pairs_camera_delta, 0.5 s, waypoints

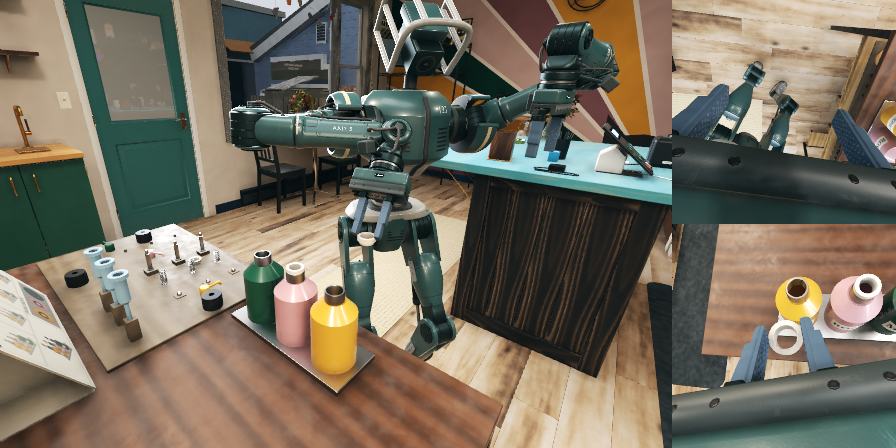R 60 13 623, -30 92 -25, -90 -18 41, 34. L 451 -165 716, -1 92 38, -73 25 -63, 110. Base. Camera 1307, 2 -92 -38

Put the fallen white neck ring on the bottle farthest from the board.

R: position x=-43 y=+54 z=-7 grip=-33 | L: position x=+0 y=+0 z=+0 | base forward=+0 left=+0 turn_left=+0.0
